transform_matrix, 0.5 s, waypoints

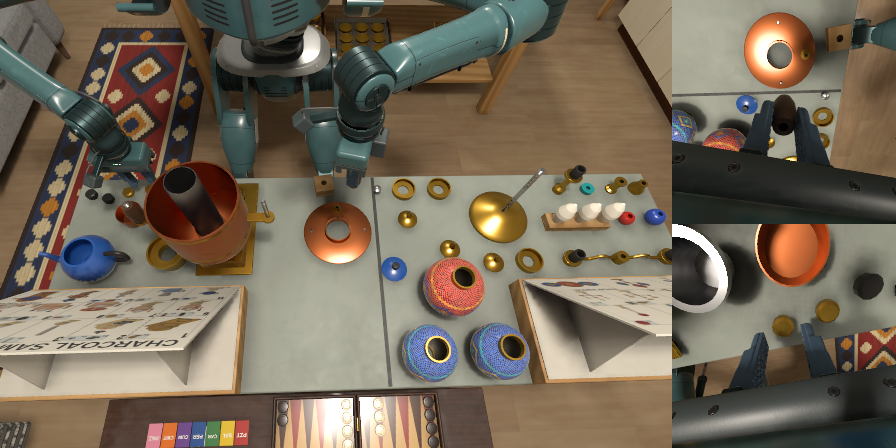R 307 -296 45, -1 1 -100, 0 -100 -1, 36. L 420 186 239, 0 1 -100, -97 26 0, 23. Base. Camera 777 129 770, -43 4 -90, 3 100 2
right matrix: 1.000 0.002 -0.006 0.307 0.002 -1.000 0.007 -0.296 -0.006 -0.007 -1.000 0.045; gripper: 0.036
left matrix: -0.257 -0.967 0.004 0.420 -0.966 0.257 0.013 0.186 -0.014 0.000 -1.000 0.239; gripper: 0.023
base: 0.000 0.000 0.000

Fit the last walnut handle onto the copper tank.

right matrix: 1.000 0.002 -0.006 0.307 0.002 -1.000 0.008 -0.296 -0.006 -0.008 -1.000 0.045
left matrix: -0.257 -0.966 0.009 0.469 -0.966 0.257 0.010 0.039 -0.012 -0.006 -1.000 0.285; gripper: 0.000
